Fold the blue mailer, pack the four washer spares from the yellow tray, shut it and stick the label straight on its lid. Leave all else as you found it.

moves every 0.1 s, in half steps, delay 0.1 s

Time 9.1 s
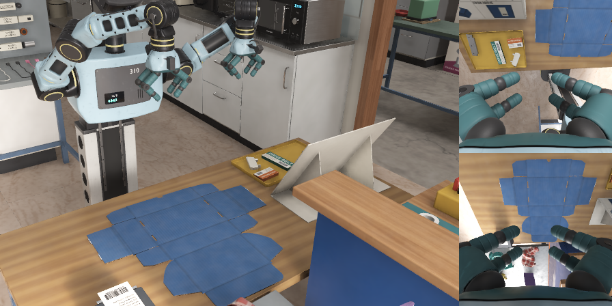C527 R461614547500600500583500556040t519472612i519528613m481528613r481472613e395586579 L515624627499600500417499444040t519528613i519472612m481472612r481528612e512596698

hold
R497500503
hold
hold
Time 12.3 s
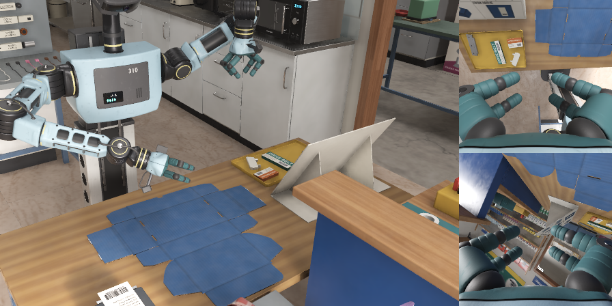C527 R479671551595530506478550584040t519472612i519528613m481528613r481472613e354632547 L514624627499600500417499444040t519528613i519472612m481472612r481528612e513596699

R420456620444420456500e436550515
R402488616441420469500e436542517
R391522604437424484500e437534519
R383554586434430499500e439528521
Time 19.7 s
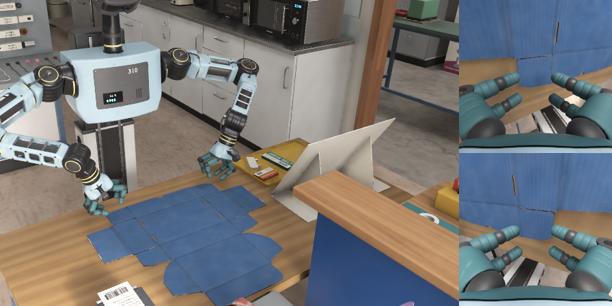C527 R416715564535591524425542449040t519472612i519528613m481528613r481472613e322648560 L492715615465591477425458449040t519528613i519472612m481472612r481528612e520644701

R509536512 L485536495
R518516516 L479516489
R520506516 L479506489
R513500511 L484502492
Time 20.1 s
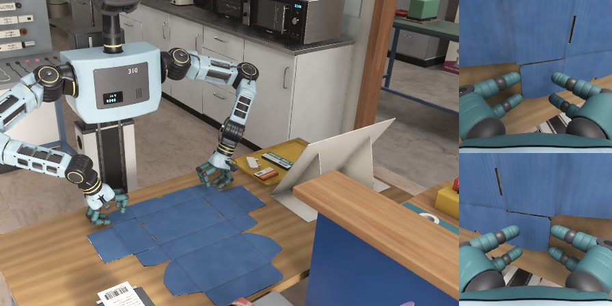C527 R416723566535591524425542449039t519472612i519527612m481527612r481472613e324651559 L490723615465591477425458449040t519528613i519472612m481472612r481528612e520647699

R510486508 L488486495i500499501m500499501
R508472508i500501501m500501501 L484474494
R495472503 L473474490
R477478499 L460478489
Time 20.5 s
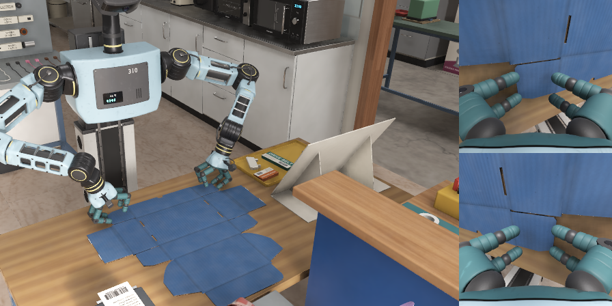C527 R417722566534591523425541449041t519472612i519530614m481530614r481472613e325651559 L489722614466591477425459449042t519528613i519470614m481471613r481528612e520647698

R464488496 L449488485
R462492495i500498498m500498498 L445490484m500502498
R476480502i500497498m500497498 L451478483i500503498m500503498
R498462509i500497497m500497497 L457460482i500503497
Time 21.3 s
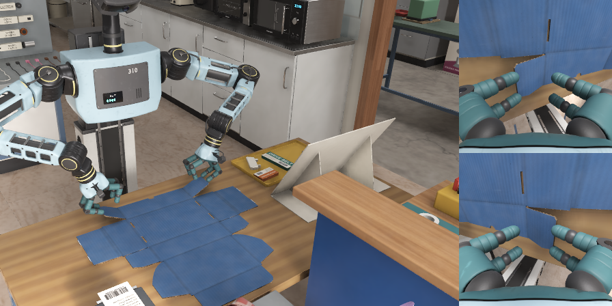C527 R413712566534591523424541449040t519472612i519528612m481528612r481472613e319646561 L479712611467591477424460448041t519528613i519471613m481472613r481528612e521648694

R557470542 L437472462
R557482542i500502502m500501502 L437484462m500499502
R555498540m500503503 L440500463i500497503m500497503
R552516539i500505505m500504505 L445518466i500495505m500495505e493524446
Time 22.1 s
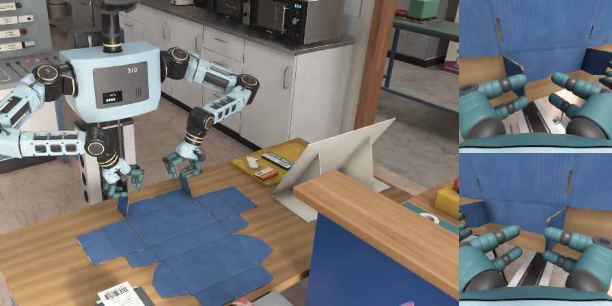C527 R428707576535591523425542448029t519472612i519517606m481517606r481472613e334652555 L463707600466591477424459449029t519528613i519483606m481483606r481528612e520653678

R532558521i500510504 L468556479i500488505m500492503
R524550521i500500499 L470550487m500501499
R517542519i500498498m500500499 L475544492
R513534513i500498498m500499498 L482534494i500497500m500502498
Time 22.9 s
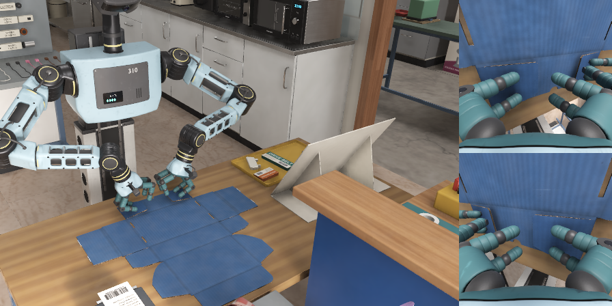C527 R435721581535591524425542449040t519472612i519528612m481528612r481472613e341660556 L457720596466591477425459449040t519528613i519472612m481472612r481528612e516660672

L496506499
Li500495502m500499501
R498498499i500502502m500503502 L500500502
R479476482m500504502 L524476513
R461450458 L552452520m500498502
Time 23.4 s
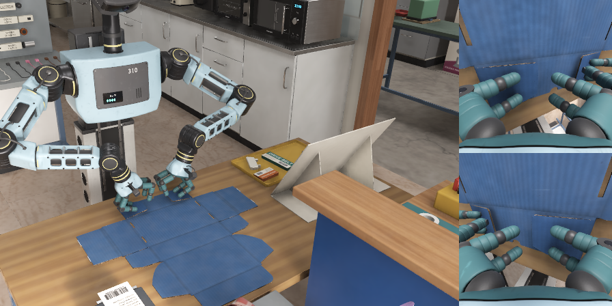C527 R435721581535591524425542449039t519472612i519527612m481527612r481472613e341660556 L457721595466591477425458449040t519528613i519472612m481473612r481528612e516660672

R454438427i500502502 L586438514498500500500i500495502m500499501
R463442404500500500500i500501500m500502501 L605442500
R489458385i500500499m500500499e491464490 L611458467i500499500
R515476373i500499499m500499499 L611476438i500501498
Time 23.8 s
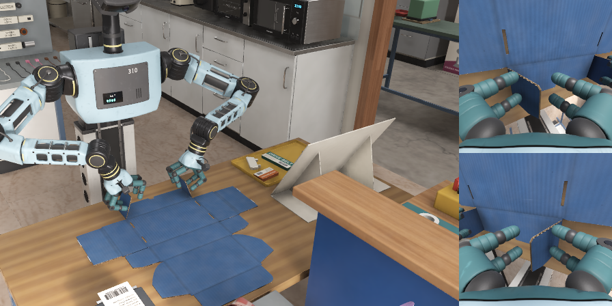C527 R428713570535591523425542449041t519472612i519529613m481529613r481472613e334654556 L469713597465591476425458449042t519528613i519470614m481471613r481528612e520655678

R532490369 L611490422i500502498m500501499
R536500366 L610498418
R532504367 L612504420
R528506368 L613506423
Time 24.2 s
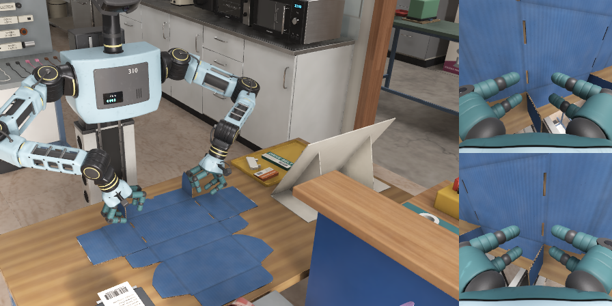C527 R433711549535591525425542449040t519472612i519528613m481528612r481472613e338652553 L486711585465591477425458449040t519528613i519472612m481472612r481528612e520653674

R527508366 L614508425
R527510366 L616510425
R527512364 L616512425
R525512371 L610510428
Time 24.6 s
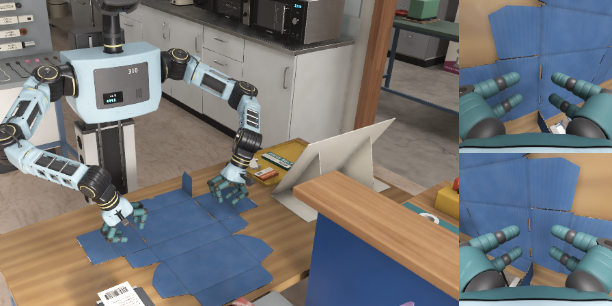C527 R438712528535590525425543449040t519472612i519528613m481528612r481472613e350653551 L504712573464590477425457449040t519528613i519472612m481472612r481528612e517654664

R517508408 L581508450
R508504449 L545504473
hold
hold
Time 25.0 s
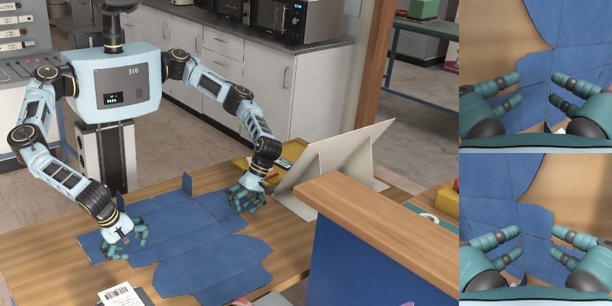C527 R440714514535590525425543449040t519472612i519528613m481528612r481472613e363652551 L517714565464590476425457449040t519528613i519472612m481472612r481528612e513653651

hold
hold
R502528501 L498528500
R505552503 L499552502
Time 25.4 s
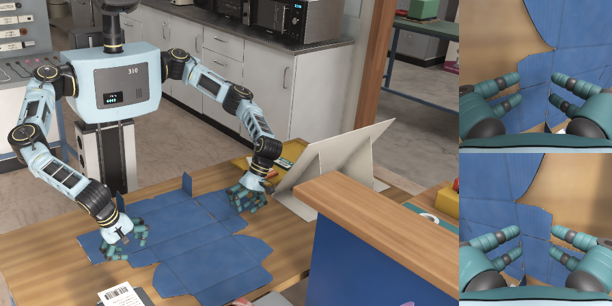C527 R440714513535591524425542449040t519472612i519528613m481528612r481472613e364652551 L517714565465591476425458449040t519528613i519472612m481472612r481528612e512653651

R505560503 L497560503
R505550505 L496550501
R513530511 L486530495
R519514518 L479514489
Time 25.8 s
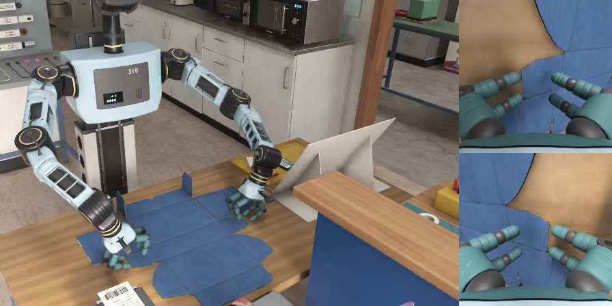C527 R441722514535591524425542449040t519472612i519528613m481528612r481472613e368655552 L517722565465591476425458449040t519528613i519472612m481472612r481528612e510655649

R518506516 L479504489
R513500513 L484500492i500499501m500499501
R513478509m500501501 L484478492
R515454513i500501501 L481454490m500499501
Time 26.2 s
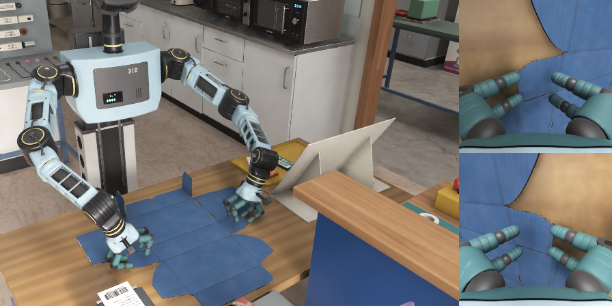C527 R443723515534591523425542449040t519472612i519528612m481528612r481472613e369655553 L515723564466591476425459449040t519528613i519472612m481472612r481528612e509656647

R523436519 L473436484
R533424527 L462424480
R546428536i500497498m500497498 L448428473499500502500i500503498m500503498
R556440544i500497497m500496497 L438440465i500503497
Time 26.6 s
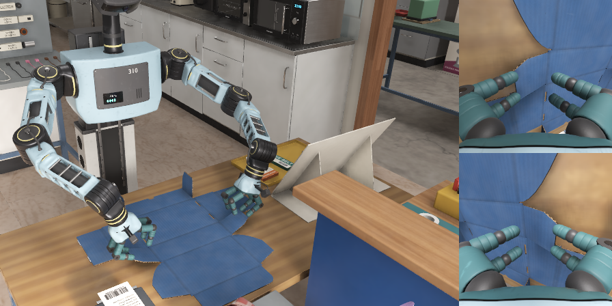C527 R445713516534591523424541449042t519472612i519531614m481531615r481472613e367653551 L513713562467591476425459449043t519528613i519469614m481469614r481528612e511653648

R567458550i500497497 L430458457i500503497m500503497
R570476551 L427476454m500502499
R565498548i500501501 L430498457
R557518542501500498500 L439518461i500497503m500498503
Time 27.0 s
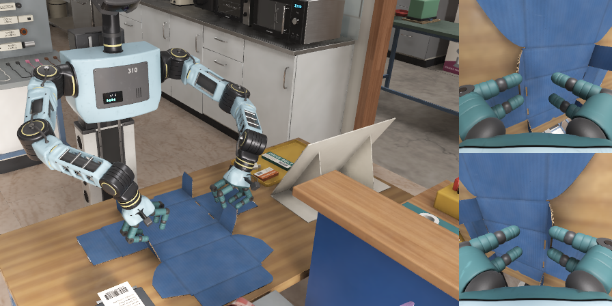C527 R454705522534591523425541448036t519472612i519524609m481524609r481472613e371649551 L504705556466591477424459449036t519528613i519476609m481475609r481528612e510650644

R550534537i500505504m500504504 L447534467i500495504m500495504
R545548534i500508506m500507506 L452548470i500492506m500492506
R538560528i500511507m500511507 L459560475i500489507m500489507
R530570524i500515509m500514509 L464570480i500485509m500486509
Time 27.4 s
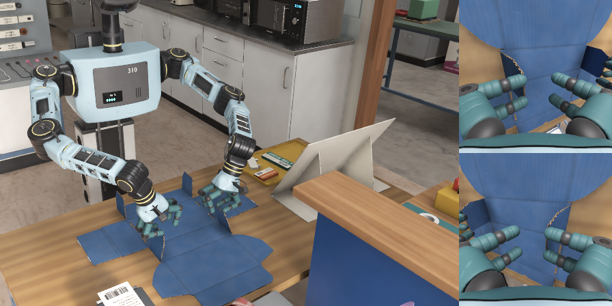C527 R463707528534591523425541448030t519472612i519518606m481518606r481472613e377650553 L495707550466591476425458449030t519528613i519482606m481482606r481528612e505650639

R531564519m500509505 L468566479i500488506m500489506
R526550523m500501500 L472550486i500494502m500499500
R517540521i500503501 L476540493
R512532516i500502500 L483532496m500502498
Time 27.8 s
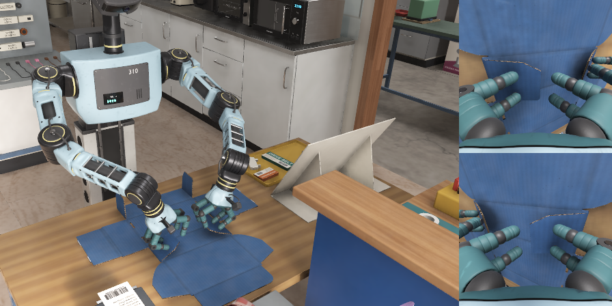C527 R467718531534591524425542449043t519472612i519531615m481530614r481472613e382654556 L491718547465591477425458449043t519528613i519469614m481470614r481528612e500654636

R506520509i500501499m500499499 L489520496i500498500
Ri500501499 Li500498500
Li500497500
L496508499
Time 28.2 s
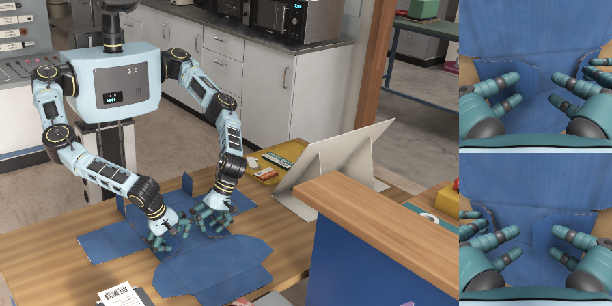C527 R468721532535591523425541449040t519472612i519528612m481528612r481472613e384655557 L490720547466591476425458449040t519528613i519472613m481472612r481528612e498655634

hold
hold
R477478491m500501501 L517478519m500499501
R451454483 L535454541
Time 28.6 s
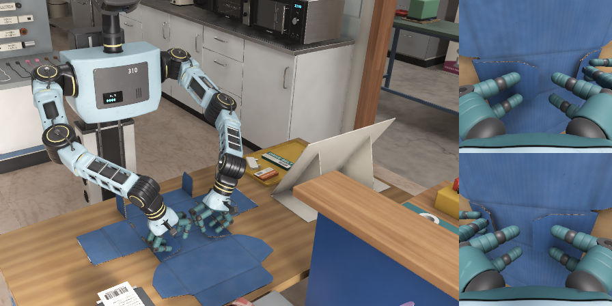C527 R468721532534591523425541449040t519472612i519528612m481527612r481472613e385655558 L490721547466591476425458449040t519528613i519472612m481473612r481528612e498655634

R418440485 L546440571i500496502
R398440502 L535440596
R388454531i500501500 L513454614i500499500
R386472550i500499499 L494472623i500501499
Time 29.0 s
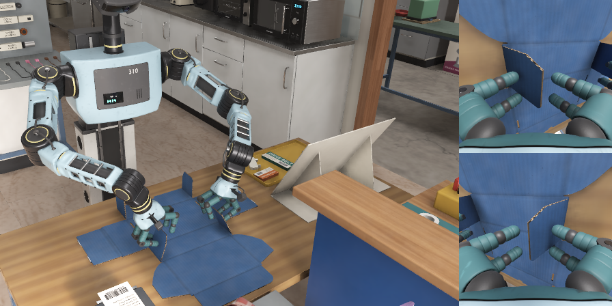C527 R457713530535591523425542449041t519472612i519529613m481528613r481472613e372654553 L496713556466591475425458449042t519528613i519470614m481472613r481528612e508654644

R384488546 L499488624
R379498529 L517498623i500501499
R377504501 L544504617
R374508481 L565508610
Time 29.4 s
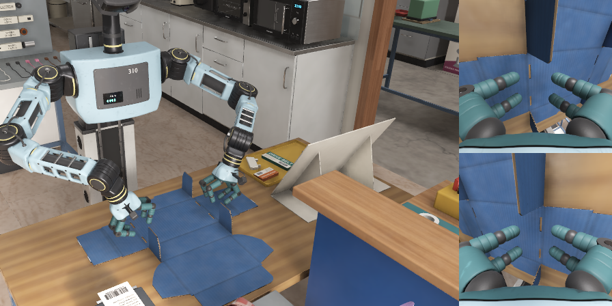C527 R439711536535591522425542449040t519472612i519528613m481528613r481472613e351653551 L497711575466591475425458449041t519528613i519471613m481472613r481528612e517653662

R375510466 L579510605
R375512460 L584512601
R375512458 L586512601
R381512459 L581512596
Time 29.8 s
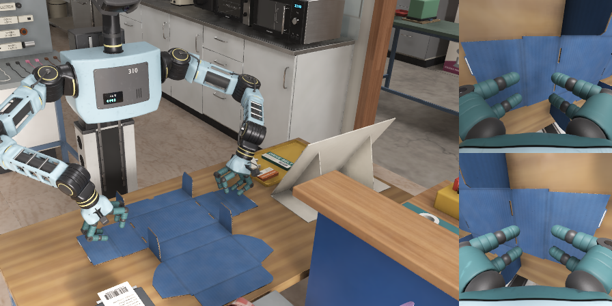C527 R420713531535591523425542449040t519472612i519528613m481528613r481472613e336651554 L508713591465591476425458449041t519528613i519471613m481472613r481528612e521651678

R412506470 L560506572
R447504484
hold
hold
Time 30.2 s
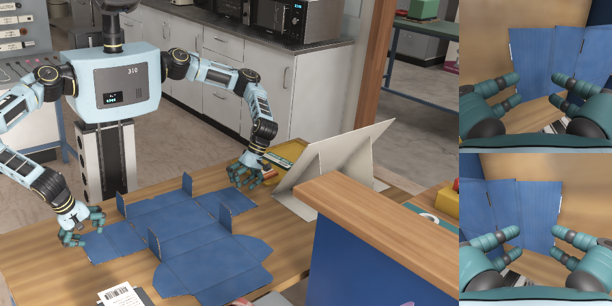C527 R408714526535591523425542449040t519472612i519528613m481528613r481472613e327648557 L517714601465591476425458449041t519528613i519471613m481472613r481528612e521649688

hold
L499500502
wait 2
R500500502 L500500502
R502500501
L500500502
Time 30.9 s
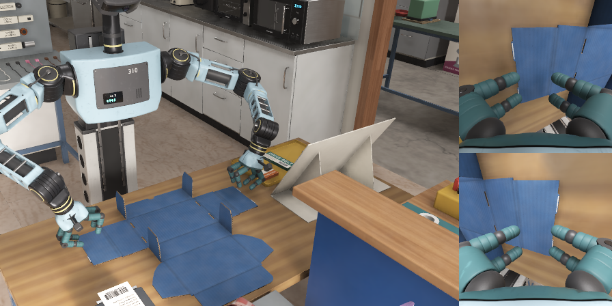C527 R407714526535591524425542449040t519472612i519528613m481528613r481472613e327648557 L518714601465591476425458449041t519528613i519471613m481472613r481528612e521649688

R500498502 L499500502
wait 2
R498526500 L498526500e500504490
R498550499 L498550499
R500558498 L498560499
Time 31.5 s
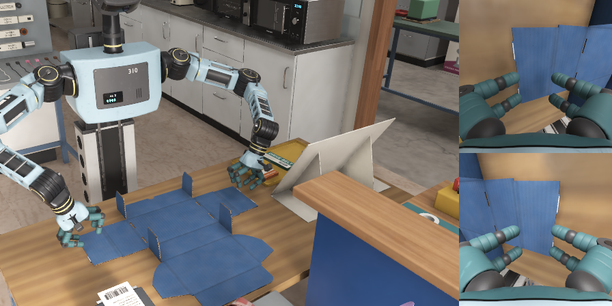C527 R407715526535591523425542449040t519472612i519528613m481528613r481472613e327648557 L518715602465591476425458449041t519528613i519471613m481472613r481528612e521649688

R502550501 L498550499
R510530508 L488530495
R516514515 L481514490
R515504513 L481506490
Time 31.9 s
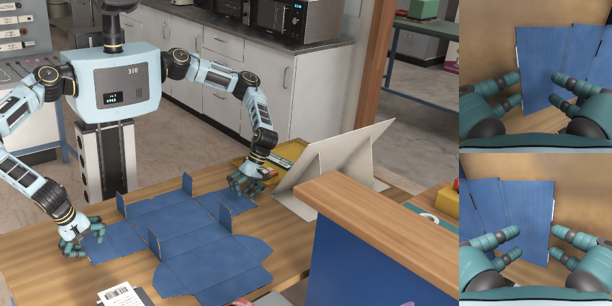C527 R408723526535591524425542449040t519472612i519528612m481528613r481472613e329651557 L517723601465591476425458449040t519528613i519472612m481472612r481528612e521651686

R511500510 L486502493
R511480510 L486482493
R515458511 L483460490
R520440516 L476440487
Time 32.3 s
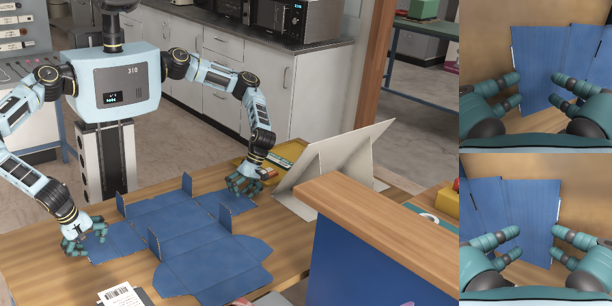C527 R409722527534591523425541449041t519472612i519529613m481529613r481472613e330652557 L516722600466591477425459448040t519528613i519472612m481472612r481528612e521651685

R528430522e500476492 L469430483
R538432532i500497498m500497498 L457432475
R550442537i500497497m500496497 L447442467i500503498m500503498
R560454543i500496497 L437454460i500504497m500504497
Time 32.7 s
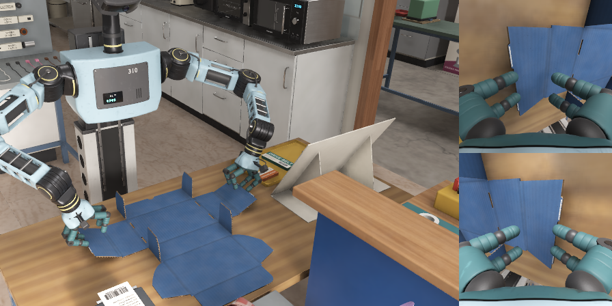C527 R411712528534591522424540448042t519472612i519530614m481531614r481472613e329648556 L514713599467591477425459448043t519528613i519469614m481469614r481528612e522649686

R560468543m500497498 L437468460
R533478525 L461478476
R499486502i500501501m500501501 L496486501
R466506479i500502502m500502502 L530506524i500498502m500498502
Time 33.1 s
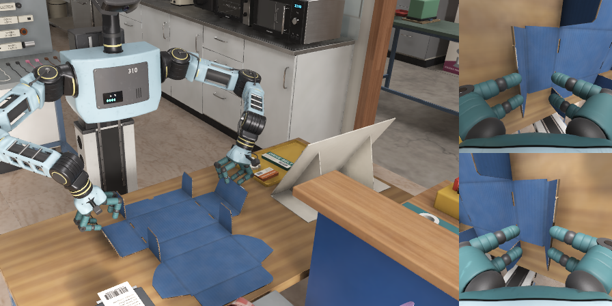C527 R419705534534591523425541448037t519472612i519525610m481525610r481472613e332647554 L506705593467591477425459449037t519528613i519475610m481475610r481528612e522648682

R449524467i500502502m500502502 L548524536i500498502m500498502
R443544466 L553544541
R445562468 L551562539i500499501m500499501
R459576475 L540576529
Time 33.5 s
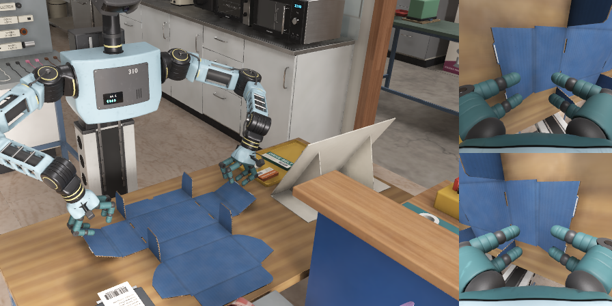C527 R413708530535591524425542449040t519472612i519528612m481528612r481472613e329647556 L512708597465591476425458449040t519528613i519473612m481473612r481528612e522648686

R473582482 L527582520
R486566493 L513568509
R499546502 L499546502
R514524515 L481524490
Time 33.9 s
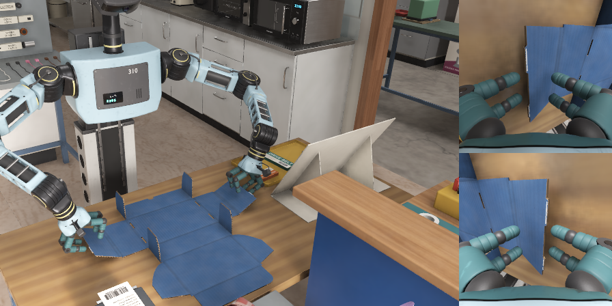C527 R408720526535591524425542449040t519472612i519528612m481528612r481472613e329650557 L517720601465591476425458449040t519528613i519472612m481472612r481528612e521651686

R530510524 L467508481
R540492529 L459492475e501500477
R544480531 L456482471
R544474531 L454476470
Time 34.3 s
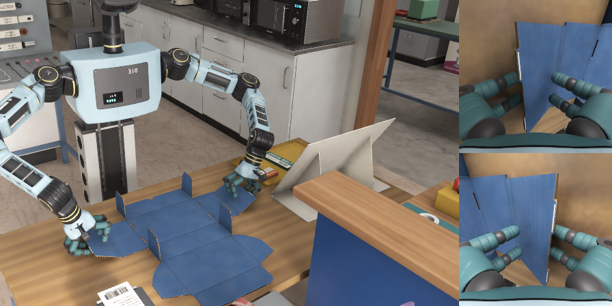C527 R411723529535591524425542449040t519472612i519528612m481528612r481472613e331652556 L514723598465591476425458449040t519528613i519472612m481472612r481528612e521653684

R545480532 L452480470
R545494534 L452494470
R545506532 L454504470
R535496527 L461496476
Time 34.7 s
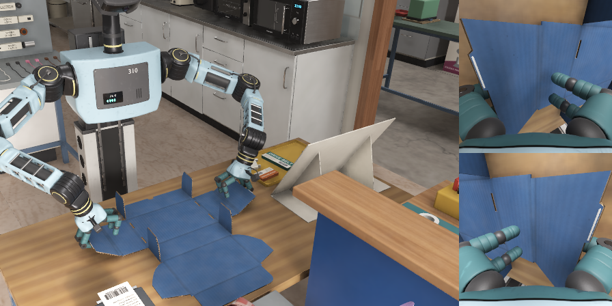C527 R418720533535591523425542449040t519472612i519528612m481528612r481472613e333652555 L506720594465591476425458449040t519528613i519472613m481472612r481528612e521652681

R530476524 L469476481
R526462521 L473462484
R522450515 L476450487i500501499
R523444519 L474444486m500501499
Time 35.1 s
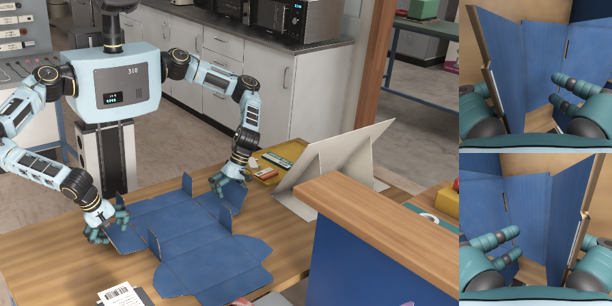C527 R423717536534591523425542449041t519472612i519529613m481529613r481472613e335652555 L502718590466591476425458449041t519528613i519471613m481471613r481528612e520653678

R526442521501500498500i500499499 L470442485
R530444524503500495500m500499499 L466444479497500505500i500501499m500501499
R535448527506500492500 L461446476496502507500
R538452530508500490500 L459452475492502510500
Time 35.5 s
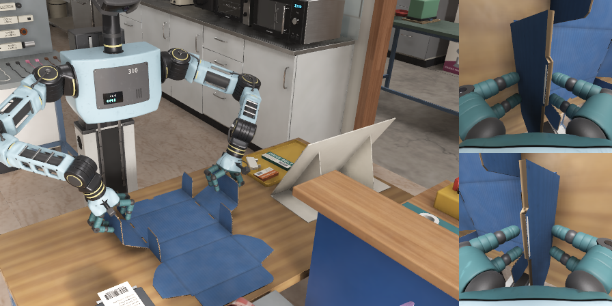C527 R427709539535591523425542449040t519472612i519528612m481528612r481472613e336650554 L498709588465591476425458449040t519528613i519472612m481472612r481528612e521650677

R542454531509500487500 L455456474493500512500
R543458533509500487500 L454458472491500514500
R543462533509500487500e519496493 L454462472491500514500
R533474525 L464474478
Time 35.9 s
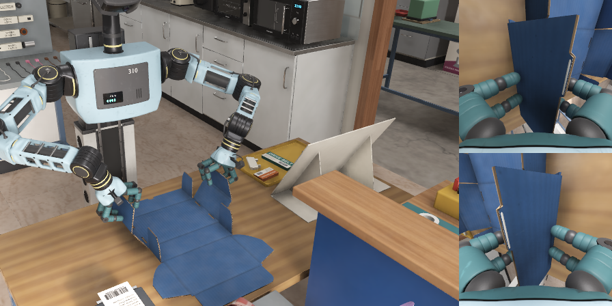C527 R433702543540588527427548451040t519472612i519528612m481528612r481472613e338650553 L492702584460588473428452451040t519528613i519472612m481473612r481528612e521650675

R518484514504500493500 L479484489m500499501
hold
R501496504
L498498500i500500501
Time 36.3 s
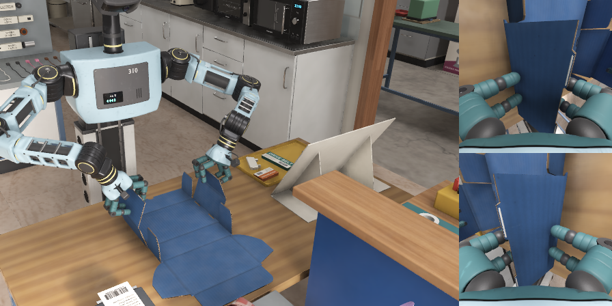C527 R437698546544585530430553452040t519472612i519528612m481528612r481472613e340649552 L488699581457585471430448452040t519528613i519472612m481472612r481528612e521650673

hold
R494500499498500500500m500500501 L503500505
R467500481497500503500 L530500522501500498500
R435498462496500507500 L561498541504500493500
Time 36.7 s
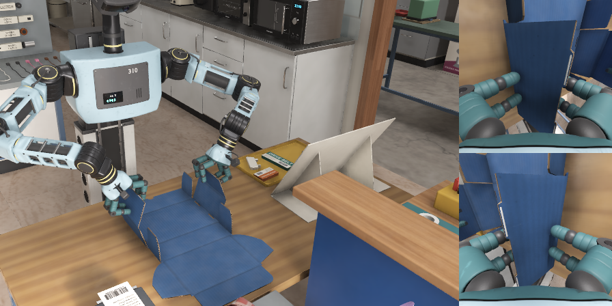C527 R437698546544585530430553452040t519472612i519528612m481528612r481472613e339649552 L488699581457585470430448452040t519528613i519472613m481471613r481528612e521650673

R408490452492500510500 L590490550506500490500
R398476459491500514500t500503497i500497497m500501500r500503497 L601476546509500486500t500497497i500499500m500503497r500497497
R405452500484500520500t500507497r500507497 L589454512512500483500t500499499i500502499m500502499r500498499
R427432546478500528500t500503498m500501500r500504498 L570438473517500477500t500494498i500509496m500509497r500491497
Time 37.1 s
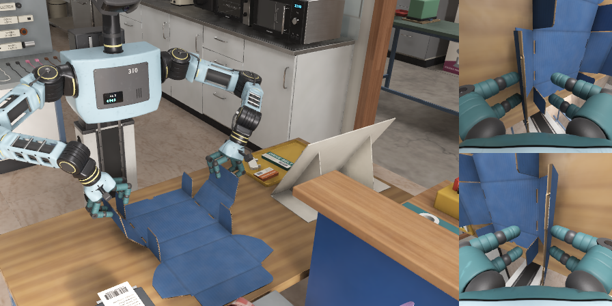C527 R424697539540588526427547450036t519474611i519526611m481529613r481473611e332646554 L501697588461588473427453450039t519527611i519471613m481473612r481527611e522648679

R459444594464502531500t500503499i500496499r500502498 L543442432520500471500t500490495i500518490m500516492r500485492
R487472625452504532500i500498500m500499500r500501499 L522456404525500465500t500487492i500520487m500519488r500481488
R511508641443506530500t500504498i500495498m500494498r500506497 L500482389526500461500t500499500i500500499m500499500r500501501
R523534640441506527500t500508495i500490494m500486493r500513493 L484506382527500459500i500493504m500493504r500507504
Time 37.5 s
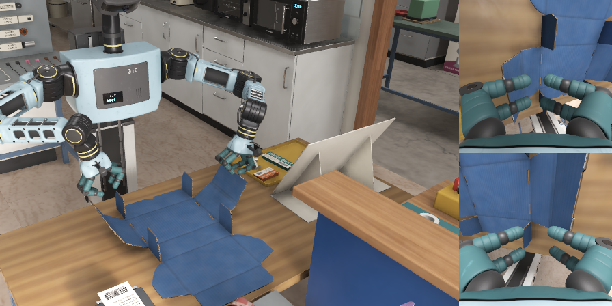C527 R417690552525597508421525445029t519478609i519523609m481529613r481477609e327641555 L509689578474595483422469446012t519517607i519489603m481488604r481511603e521644667

R526568615451506518500t500501500i500498500m500499497r500501500 L474528385525500457500
R520590582464504511500t500498502m500500498 L470546392523500459500
R512578549m500501500 L474568418515500468500i500498501r500502501
R504550526m500498500 L481584447509500477500
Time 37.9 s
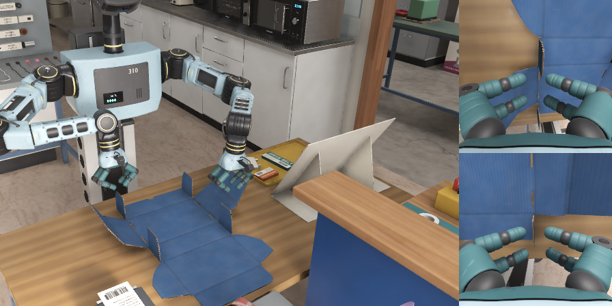C527 R420700568514597482417502444023t519480609i519519608m481523609r481481608e340647552 L506694561493600497418492444024t519521609i519480609m481480609r481520609e510640642

L490570474
L496546491
hold
hold
